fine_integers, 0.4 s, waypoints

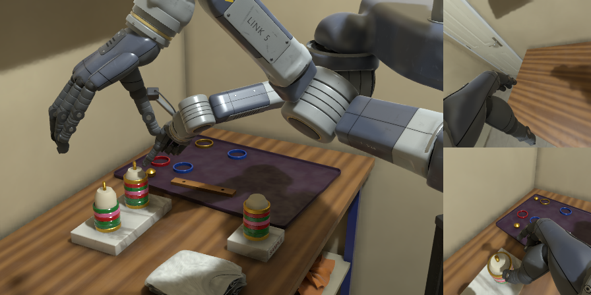R 368 -594 164, 55 -27 -79, -44 -90 0, 44, tips 15 6 124, 15 87 126, 6 44 74, -10 40 66, -21 39 59. L 512 -39 453, 0 0 -100, -100 0 0, 96, tips 15 12 123, 21 -106 124, 4 -106 125, -13 -107 122, -28 -104 102. Base. Camera 571 643 721, -27 -88 -40, -95 30 -1
36805,-59356,16376,27641,-6508,9564,4424,1550,600,12448,1472,8678,12573,624,4371,7421,-982,4041,6554,-2137,3921,5944,51218,-3947,45263,-22206,22219,51,9600,1509,1202,12308,2108,-10567,12423,400,-10621,12530,-1251,-10689,12155,-2812,-10438,10221,0,0,0

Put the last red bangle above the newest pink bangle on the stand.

31472,-73513,15853,27063,-7659,9321,4448,1547,649,12450,1474,8616,12572,625,4373,7432,-988,4056,6524,-2115,3924,5949,51282,-3907,45250,-22215,22223,42,9600,1509,1202,12308,2107,-10567,12423,400,-10621,12530,-1251,-10689,12155,-2812,-10439,10221,6,-2,-3
